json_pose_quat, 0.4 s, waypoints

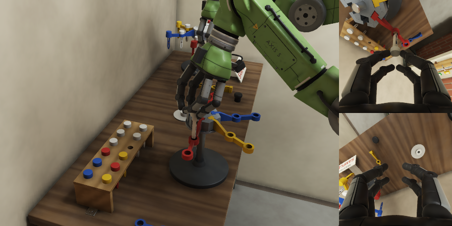R 463 -314 234, 0 0 -100, 45 89 0, 29, tips 18 -23 146, 18 22 146, -18 23 146, -18 -23 146. L 415 169 255, 30 28 -91, -71 71 -2, 18, tips 18 16 147, 18 -18 146, -18 -9 143, -18 9 143. Base. Camera 273 814 647, 24 -82 -52, -95 -30 3
{"right": {"position": [0.463, -0.314, 0.234], "rotation": [0.001, 0.230, 0.973, 0.001], "gripper": 0.029, "thumb": [0.018, -0.023, 0.146], "index": [0.018, 0.022, 0.146], "middle": [-0.018, 0.023, 0.146], "ring": [-0.018, -0.023, 0.146]}, "left": {"position": [0.415, 0.169, 0.255], "rotation": [0.194, -0.377, 0.903, 0.072], "gripper": 0.018, "thumb": [0.018, 0.016, 0.147], "index": [0.018, -0.018, 0.146], "middle": [-0.018, -0.009, 0.143], "ring": [-0.018, 0.009, 0.143]}, "base": [0.000, 0.000, 0.000]}

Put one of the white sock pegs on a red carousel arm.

{"right": {"index": [0.018, 0.023, 0.146], "middle": [-0.018, 0.022, 0.147]}, "left": {"position": [0.416, 0.170, 0.224], "rotation": [0.193, -0.380, 0.902, 0.067], "gripper": 0.003, "thumb": [0.018, 0.009, 0.144], "index": [0.017, -0.009, 0.143], "middle": [-0.018, -0.009, 0.144], "ring": [-0.018, 0.010, 0.143]}}
